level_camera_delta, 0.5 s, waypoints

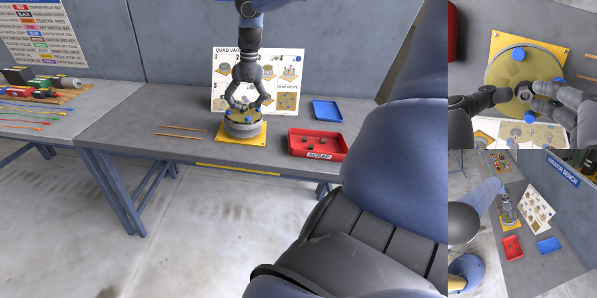R 82 368 711, 0 100 0, -100 0 3, 27, tips 0 -26 159, 15 24 160, -15 24 160. Base. Head -43 39. Camera 483, 0 63 78, 100 0 0

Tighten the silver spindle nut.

R498500502501388500499t500500500i500500500m500500500 B500500501 E503500
